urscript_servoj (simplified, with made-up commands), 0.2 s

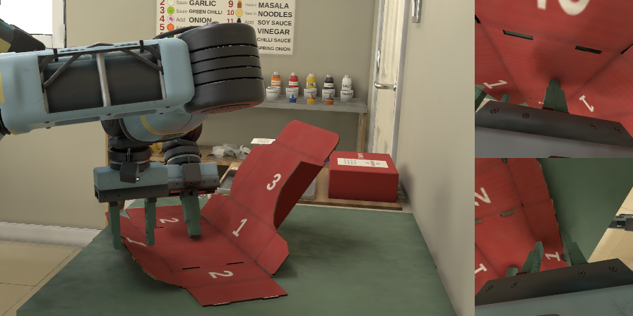R joints 130 10 -106 118 89 -74 15, 357 7 835, 4 0 -100, -100 -3 -4, 44. L joints 118 42 -103 109 98 -46 -30, 481 77 818, 2 -55 -84, 100 1 2, 0. Torso joints 358. Base. Camera 160 -1016 1192, 33 92 -20, 94 -33 4
right: servoj([2.2616, 0.1787, -1.8585, 2.0597, 1.5475, -1.2857, 0.2701])
right: rq_move(154)
left: servoj([2.0512, 0.7407, -1.8047, 1.9017, 1.7140, -0.7970, -0.5242])
left: rq_move(255)
set_torso([0.358])
set_base([0.000, 0.000, 0.0000])

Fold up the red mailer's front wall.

right: servoj([2.2983, 0.1377, -1.9140, 2.1440, 1.4202, -1.2613, 0.4193])
right: rq_move(133)
left: servoj([2.0420, 0.7277, -1.8183, 1.8930, 1.7101, -0.8057, -0.5207])
left: rq_move(254)
set_torso([0.354])
set_base([0.000, 0.000, -0.0002])
